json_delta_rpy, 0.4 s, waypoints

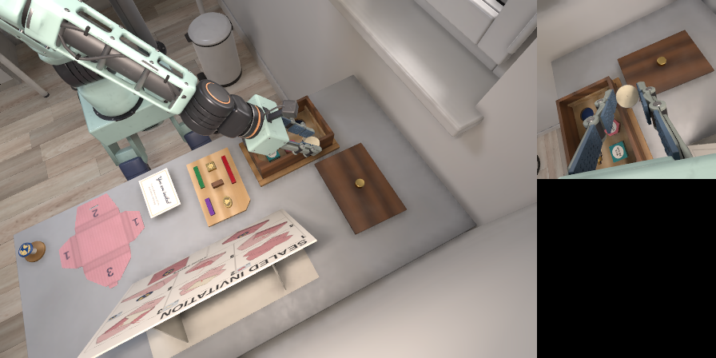R 426 381 151, 10 64 -76, 98 -18 -2, 36. Base. Camera 718 195 748, -39 10 -92, 44 89 -9

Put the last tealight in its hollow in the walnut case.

{"arm": {"position": {"x": -50.1, "y": 17.5, "z": -16.2}, "rotation": {"roll": 1.7, "pitch": -0.4, "yaw": 26.0}, "grip": 0.23}, "base": {"forward": 0.0, "left": 0.1, "turn_left": 0.0}}
